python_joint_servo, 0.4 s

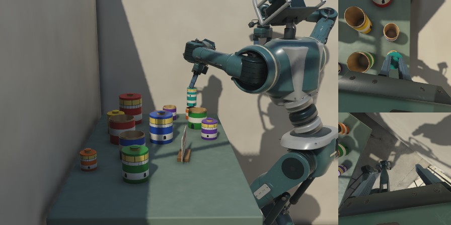R joints -6 120 27 114 -55 95 -146, 339 -341 335, 0 0 -100, 0 -100 0, 110. L joints 97 -4 -96 63 -101 90 -83, 557 -46 179, 31 18 -93, 50 -87 0, 20. Torso joints 310. Base. Camera -741 1547 602, 65 -71 -27, -74 -67 0
right.servo_j([-0.098, 2.091, 0.480, 1.982, -0.952, 1.660, -2.548])
right.gripper.move(0.110)
left.servo_j([1.699, -0.078, -1.675, 1.094, -1.767, 1.571, -1.448])
left.gripper.move(0.020)
torso.move(0.310)
base.move(0.000, 0.000, 0.000)

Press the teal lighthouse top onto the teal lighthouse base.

left.servo_j([1.688, -0.093, -1.681, 1.072, -1.774, 1.559, -1.451])
left.gripper.move(0.000)
